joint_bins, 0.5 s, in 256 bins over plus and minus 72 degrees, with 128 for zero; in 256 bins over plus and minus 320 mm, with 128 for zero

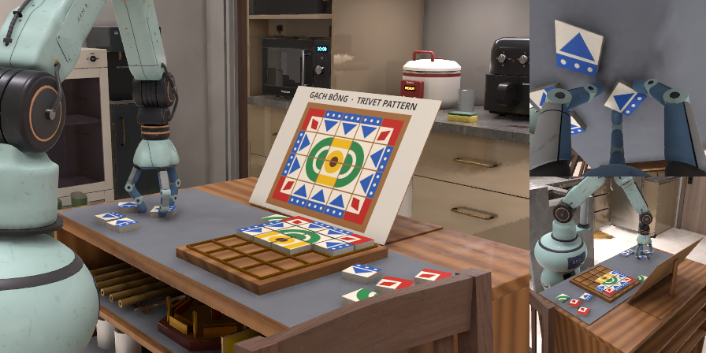R joints -35 34 109 -8 32 84, 372 273 26, -1 -1 -100, 73 -68 0, 50, tips 0 -31 146, 30 16 146, -30 16 146. Torso joints 286. Base. Camera -385 -1038 418, 61 76 -21, 78 -63 0

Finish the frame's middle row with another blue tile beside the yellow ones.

135 115 137 131 129 127 56 128 128 128 128 128 128 128 128 128 128 128 128 128
